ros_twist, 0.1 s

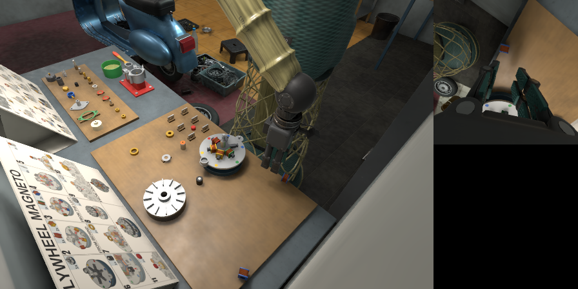R 627 148 95, 0 0 -100, 100 -9 0, 36. Base. Camera 1115 207 655, -60 -30 -74, -48 88 3

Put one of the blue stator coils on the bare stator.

twist: {linear: {x: -0.053, y: 0.193, z: -0.053}, angular: {x: -0.03, y: 0.01, z: 0.48}}
gripper: {position: 0.036}
cmd_vel: {linear: {x: 0.000, y: 0.000}, angular: {z: 0.00}}
